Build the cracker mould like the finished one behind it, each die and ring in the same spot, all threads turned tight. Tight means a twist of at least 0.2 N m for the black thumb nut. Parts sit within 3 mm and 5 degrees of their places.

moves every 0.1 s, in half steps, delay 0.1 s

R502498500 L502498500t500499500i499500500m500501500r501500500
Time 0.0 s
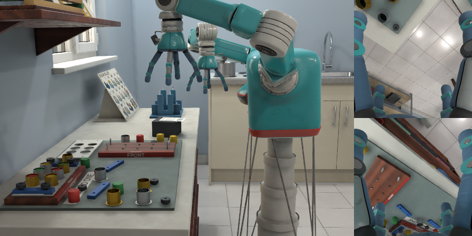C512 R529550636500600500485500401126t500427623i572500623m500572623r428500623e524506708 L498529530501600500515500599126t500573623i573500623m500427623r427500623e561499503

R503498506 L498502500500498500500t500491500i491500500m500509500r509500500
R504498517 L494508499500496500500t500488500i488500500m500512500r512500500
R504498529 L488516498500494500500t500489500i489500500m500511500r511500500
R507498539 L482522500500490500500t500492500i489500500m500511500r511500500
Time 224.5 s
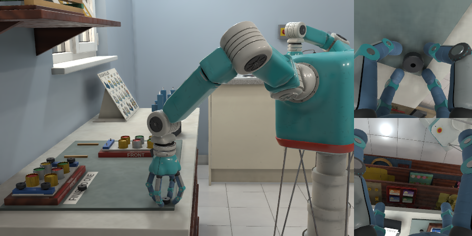C512 R625550687500600500435500424126t500427623i572500623m500572623r428500623e683514727 L492609508499600500539500592040t500527623i527500623m500473623r474500623e541507484

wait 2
Lt500492500i491500500m500505500r507500500
Lt500490500i489500500r510500500
Lt500495501i494500500m500505500r507500501
Lt500496500i495500499m500505500r504500500
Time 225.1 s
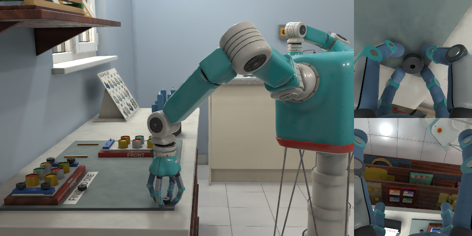C512 R625550687500600500435500424126t500427623i572500623m500572623r428500623e683514727 L492609508499600500539500592029t500519623i520500624m500477623r480500623e541507484

Lm500505500r501500500
Lt500498499m500502499r502500499
Lt500494497i490500496m500508496r510500496
Lt500489495i483500492m500515493r517500492
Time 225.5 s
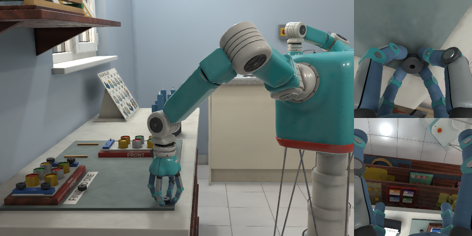C512 R625550687500600500435500424126t500427623i572500623m500572623r428500623e683514727 L492609508499600500539500592025t500518623i519500623m500480623r481500623e541507484

Lt500487493i480500489m500519490r520500489
hold
hold
Lr519500490
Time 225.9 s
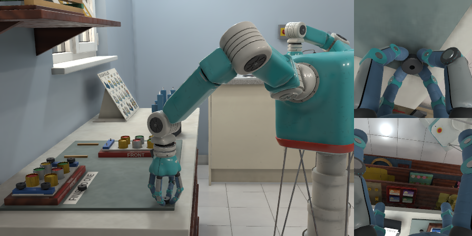C512 R625550687500600500435500424126t500427623i572500623m500572623r428500623e683514727 L492609508499600500539500592021t500516622i517500623m500481622r483500622e541507484

L500496498
L500492498
L500484500
L502478500
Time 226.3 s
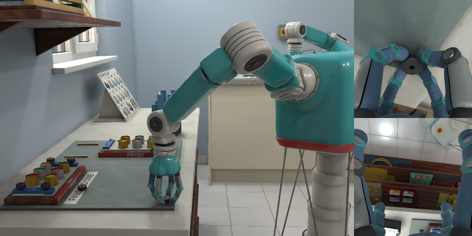C512 R625550687500600500435500424126t500427623i572500623m500572623r428500623e683514727 L492607508499600500539500592021t500516622i517500623m500481622r483500622e542507484

L500462500e522498489
L500442502e530496486
L494434517500490500500e521496491
L481436542500472500500
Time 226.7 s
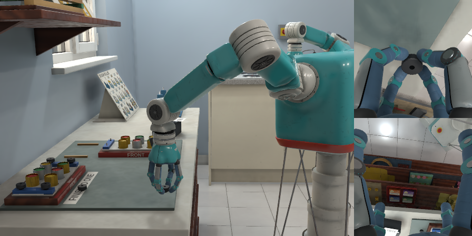C512 R625550687500600500435500424126t500427623i572500623m500572623r428500623e683514727 L491595510499600500533500594021t500516622i517500623m500481622r483500622e547506481

L468452562500446498500
L462476576500416498500
L459492583500398500500
L459498585500392500500
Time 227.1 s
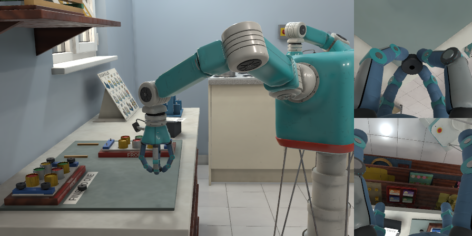C512 R625550687500600500435500424126t500427623i572500623m500572623r428500623e683514727 L483591527500600499472501596021t500516622i517500623m500481622r483500622e537507486

L459498585502392500500
L459498585502390502500
L459498583500390500500
L459498585500390500500
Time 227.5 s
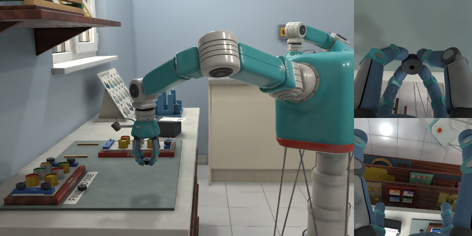C512 R625550687500600500435500424126t500427623i572500623m500572623r428500623e683514727 L474591546500600500411500546021t500516622i517500623m500481622r483500622e523512496

L459498585500390500500e446516562
L459496583502390502500
L459496585502390502500
L459498583500390500500
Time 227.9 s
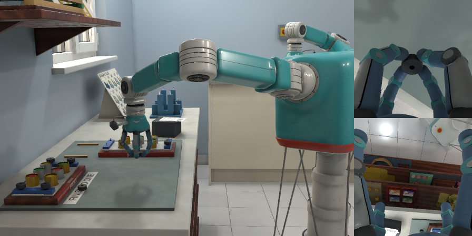C512 R625550687500600500435500424126t500427623i572500623m500572623r428500623e683514727 L466591562499600500403499477021t500516622i517500623m500481622r483500622e512516511

L459498583500390500500
L459498585502392500500e465514584
L461496582502392500500e471510587
L464496576500390500500t500490495i481499490r519499490
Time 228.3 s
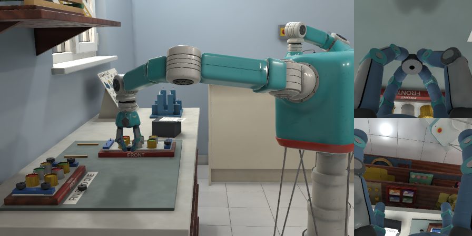C512 R625550687500600500435500424126t500427623i572500623m500572623r428500623e683514727 L456591580500600500449500414021t500516622i517500623m500481622r483500622e504519529

L470498565500390500500
L475498555500390500500
L481498540500406500500
L486498528502432502500i481499489r519499490
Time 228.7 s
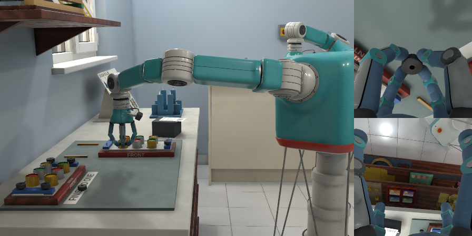C512 R625550687500600500435500424126t500427623i572500623m500572623r428500623e683514727 L451591593500600499524499403021t500516622i517500623m500481622r483500622e502522544

L492496517502458502500
hold
L500496500500496500500i481499490r519499490
hold
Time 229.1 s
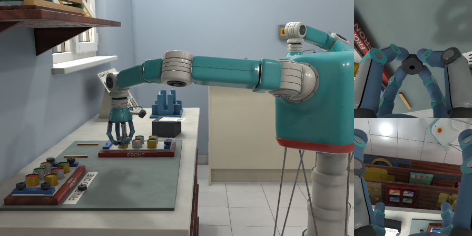C512 R625550687500600500435500424126t500427623i572500623m500572623r428500623e683514727 L449591595499600500542500409021t500516622i517500623m500481622r483500622e502523547

Li481499490r519499490
Li481499490r519499490 B504500497
Li481499490r519499490 B516500488
Li481499490r519499490 B531499474
L497504508i481499490r519499490 B543499463
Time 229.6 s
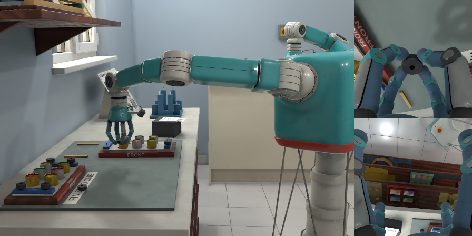C512 R624549690500600500434500425126t500427623i572500623m500572623r428500623e682514731 L446590600499600500541501409021t500516622i517500623m500481622r483500622e495523556

L499502508i481499490r519499490 B549499458
R502498498 Li481499490r519499490 B549498459
Li481499490r519499490 B542496470
R502498500 Li481499489r519499490 B528495485
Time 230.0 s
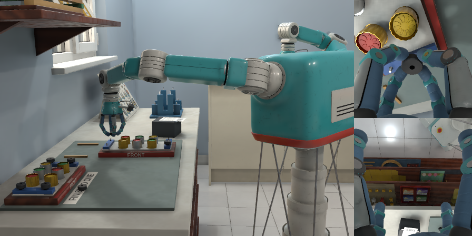C512 R621550706500600499423500436126t500427623i572500623m500572623r428500623e685514735 L432591644500600500526500404021t500516622i517500623m500481622r483500622e476523588

R503494494 L503494492i481499489r519499490 B513494504
Li481499490r519498490
Li481498490r519498490
Li481498490r519498490
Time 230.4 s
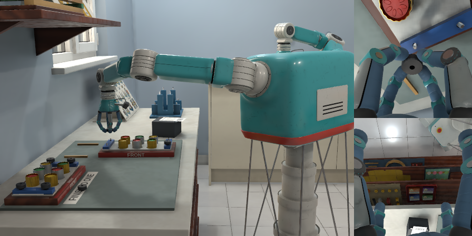C512 R618549708500600500424500435126t500427623i572500623m500572623r428500623e682514738 L430591644499600500527500404021t500516622i517500622m500481622r483500622e474523589

Li481498490r519498490
Li481498489r519498490
Li481498489r519498490
R502498498 Li481498489r519498490
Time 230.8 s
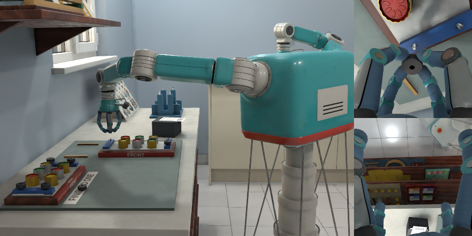C512 R618550708500600500424500435126t500427623i572500623m500572623r428500623e682514738 L430591645499600500527500404021t500516622i517500622m500481622r483500622e474523589

Li481498490r519498490
Li481498490r519498490
L502500498i481498490r519498490 B500500500
L503510494i481498489r519498490
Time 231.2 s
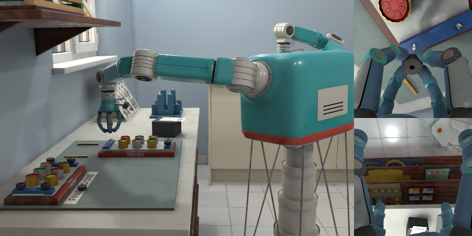C512 R618550708500600500424500435126t500427623i572500623m500572623r428500623e682514739 L430591645499600500527500404021t500516622i517500623m500481622r483500622e474523589

L503522492i481498489r519498490
L501526492i481498489r519498490
L502524496i481498489r519498489
L502518498i481498490r519498490
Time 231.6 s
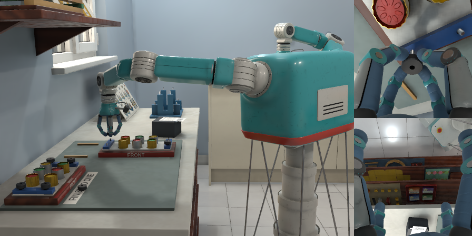C512 R618550708500600500424500435126t500427623i572500623m500572623r428500623e682514738 L431597644499600500527500404021t500516622i517500622m500481622r483500622e474525588

L500514498i481498490r519498490
L500506498i481498489r519498489
Li481498489r519498489
Li481498489r519498489
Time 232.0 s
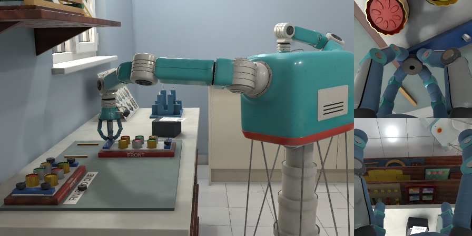C512 R618550708500600500424500435126t500427623i572500623m500572623r428500623e682514738 L431599644499600500527500404021t500516622i517500622m500481622r483500622e474526589

Li481498489m499518491r519498490
L500498498500504500500t500488494i478498487m499520489r522498488
L500498498500524500500t500486493i476498485m499523487r524498486
L500498498500550500500i475498485r524498486
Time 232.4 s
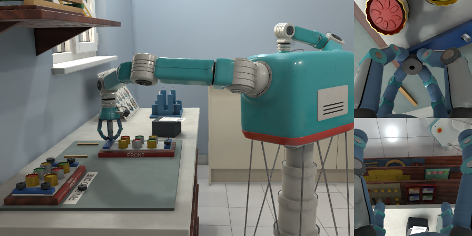C512 R618550708500600499424500435126t500427623i572500623m500572623r428500623e682514738 L431599644499600500524500403021t500516622i517500622m500481622r483500622e474527589

L500498498500580500500i475498485r524498485
L502498498500604500500i476498486r524498486
L502498498500614502500i476498486m499522488r524498486
L502498498500616502500i477498486m499522488r524498487
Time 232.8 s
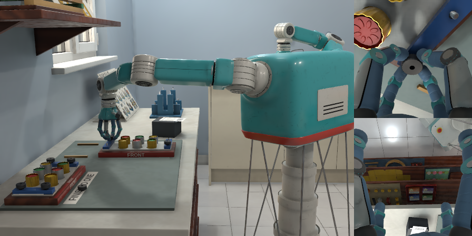C512 R618550708500600499424500435126t500427623i572500623m500572623r428500623e682514738 L430599644500600500461500408021t500516622i517500622m500482622r483500622e474528588

L502498498500616500500t500487493i477498487r523498487
L502498498498618500500i477498487m499521489r523498487
L502498496498618500500i478498487m499520489r523498487
L502498496500618500500i478498487m499520489r523498487
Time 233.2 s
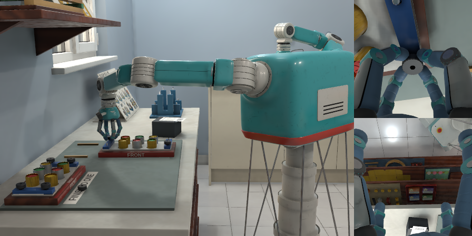C512 R618550708500600499424500435126t500427623i572500623m500572623r428500623e682514738 L430599644500600500402499480021t500516622i516500622m500482622r482500622e474529588

L502498496500616500500i478498487m499519489r523498487
L502498496500616502500i478498487m499519489r523498487
L502498496500616502500i478498488m499519490r523498487
L503498494498616500500i478498487m499519490r523498487
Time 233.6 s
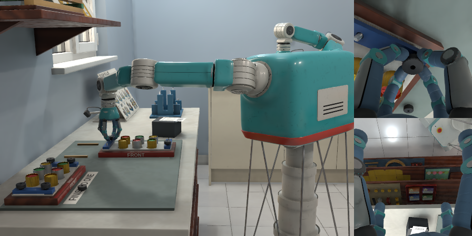C512 R618550708500600499424500435126t500427623i572500623m500572623r428500623e682514738 L430599644499600500415499552021t500516622i517500622m500482622r483500622e474530587

L503498494498616500500i478498487m499519490r523498487e500496502
L503500494500618500500i478498487m499519490r523498487
L503498494500618500500i477498487m499519490r523498487
L503498494498616502500i477498487m499519490r523498487
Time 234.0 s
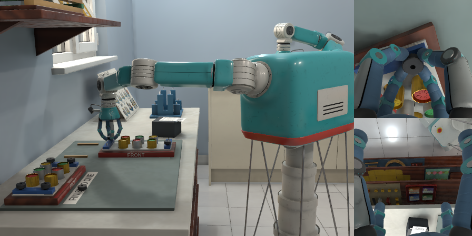C512 R618550709500600499424500435126t500427623i572500623m500572623r428500623e682514739 L431599644500600500485499599021t500517623i517500622m500482622r483500622e474530588

L501500494498616502500i477498487m499519490r523498487
L501500494500618500500i477498487m499519490r522498487
L501500494500616500500i477498486m499519490r522498487
L501498494498616502500i477499486m499519490r522498487
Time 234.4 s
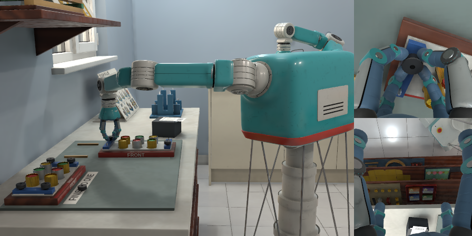C512 R618550708500600499424500435126t500427623i572500623m500572623r428500623e682514739 L431599644500600501573500569021t500516622i517500623m500482622r483500622e474532587

L501498494498616502500i477499487m499518491r522499488
L501500494498616500500i477499487m499519491r522499488
L501500494500616500500i477499487m499519490r522499488
L501500496500616500500i477499487m499519490r522499488
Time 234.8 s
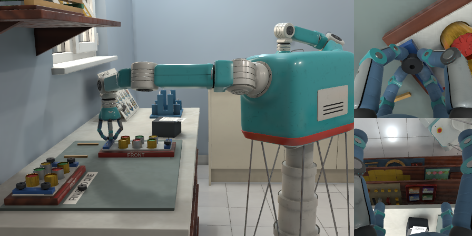C512 R618550708500600499424500435126t500427623i572500623m500572623r428500623e682514739 L431599644500600500599500490021t500516622i517500623m500482622r483500622e473532587

L501500496500618502500i477499487m499519490r522499488
L501500496498608502500i477499487m499519490r522499488
L501500496498564500500i477499487m499519490r522499488
L501500496500522500500i477499487m499519490r522499488
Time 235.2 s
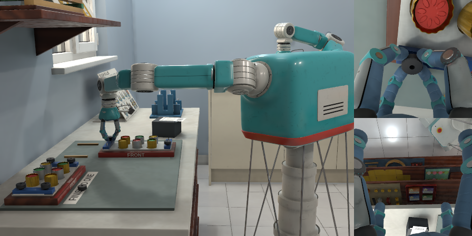C512 R618550708500600499424500435126t500427623i572500623m500572623r428500623e682514739 L431599644499600500569500427021t500516622i517500623m500482622r483500622e473533587

Li477499487m499519490r522499488
Li477499487m499519490r522499488
Lt500491495i484499491m499514493r516499492
L500500498500494500500t500497499i495500498m500504498r505500498
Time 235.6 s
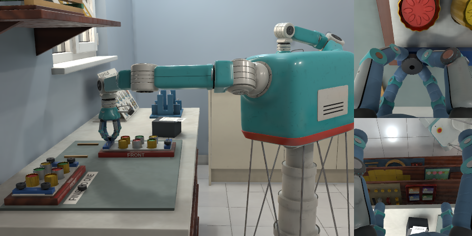C512 R618550708500600499424500435126t500427623i572500623m500572623r428500623e682514739 L431599644499600500567501426021t500516622i517500623m500482622r483500622e473533586

L500498498500488500500t500501500i501500500m500499500r499500500
L500498498500470500500t500502500i502500500m500498500r498500500
L500500498500448500500t500503500i503500500m500497500r497500500
L500498498500418500500t500504500i503500500m500497500r497500500e499492504
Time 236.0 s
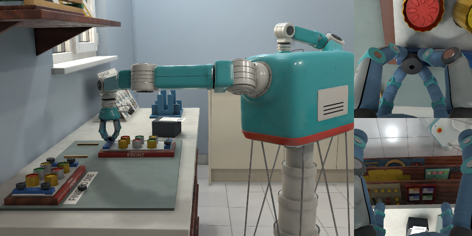C512 R618550708500600500424500435126t500427623i572500623m500572623r428500623e682514739 L431599644499600500578501437026t500518622i520500623m500479623r481500623e473533586

L500496498500394500500r497500500
L500494500502384500500m500500499
L500496500502382498500m500501500
L500494498500382498500t500501500i501500500r499500500
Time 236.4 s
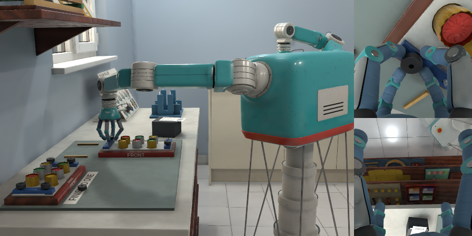C512 R618550708500600500424500435126t500427623i572500623m500572623r428500623e682514739 L431599644499600500598501520031t500522623i522500623m500477622r478500623e473532587

L502494500500382500500m500499501r499500500
L502496500500384500500t500502500i501500500r498500500
L500496498502382500500i501500500
L500496498502382500500
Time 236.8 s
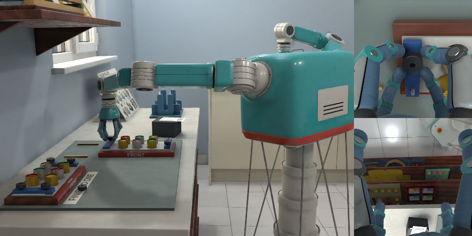C512 R618550708500600500424500435126t500427623i572500623m500572623r428500623e682514739 L431599644500600500557501582032t500523623i523500623m500477623r477500623e473531587

L502496500500382500500
L502496500500382500500
L500498500500382500500t500500501e501492504
L500498498500384500500
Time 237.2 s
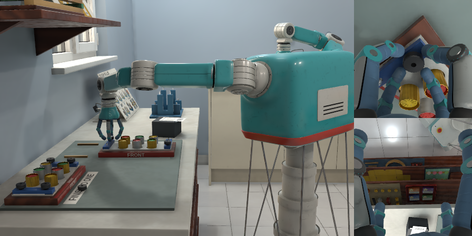C512 R618550708500600500424500435126t500427623i572500623m500572623r428500623e682514739 L430599644499600500463500593033t500524623i523500623m500477623r476500623e474530587

L502496498502384500500
L502496498502382500500
L500496498500382498500
L500498500500382498500
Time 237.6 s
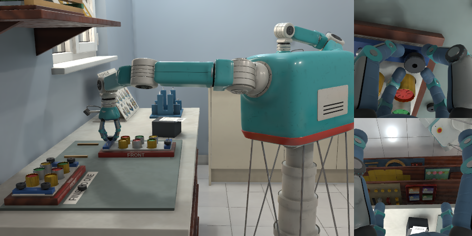C512 R618550708500600500424500435126t500427623i572500623m500572623r428500623e682514738 L431598644499600500409499543033t500524624i523500623m500477623r476500623e474529587

L500498500500382500500
L502498500500382500500
L502496498500382500500
L502496498500382500500e502488500
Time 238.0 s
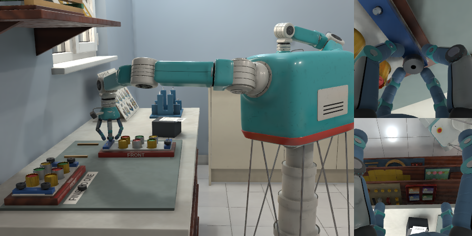C512 R618550708500600500424500435126t500427623i572500623m500572623r428500623e682514738 L431599644500600500414499448033t500524624i524500623m500477623r476500623e474529588

L500498498502382500500
L500496500502382500500
L500498498500382500500
L502498498500384498500
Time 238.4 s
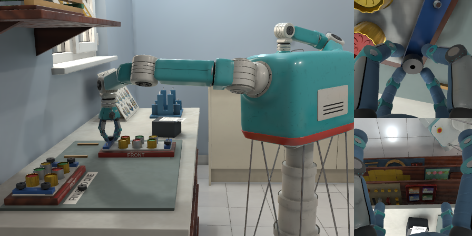C512 R618550708500600500424500435126t500427623i572500623m500572623r428500623e682514738 L430598644499600500474500403033t500524624i524500623m500477623r476500623e474527588

L502496500500394498500
L500496500500434500500
hold
hold
